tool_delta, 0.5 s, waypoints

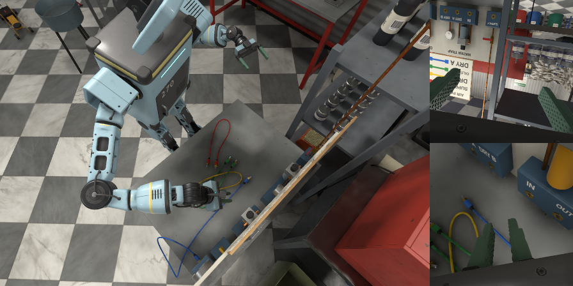R 26 963 209, 65 75 11, 16 0 -99, 21. L 188 862 872, 52 15 -84, 85 -8 52, 110. Base. Camera 1096, -3 90 44, 100 3 0

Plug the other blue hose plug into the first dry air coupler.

R533434572529500467500 L500500500 B499500500
